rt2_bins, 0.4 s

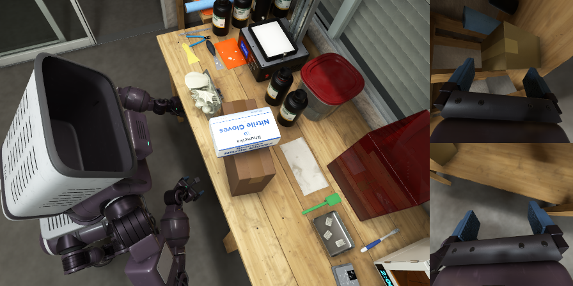R 502 -77 551, 60 29 -74, 43 -90 0, 94. L 627 393 529, 88 6 -47, -44 -27 -86, 94. Camera 415 -428 1898, 18 36 -91, 93 -36 5

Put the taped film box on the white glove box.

0 128 128 128 128 128 128 1 196 149 128 159 115 106 0
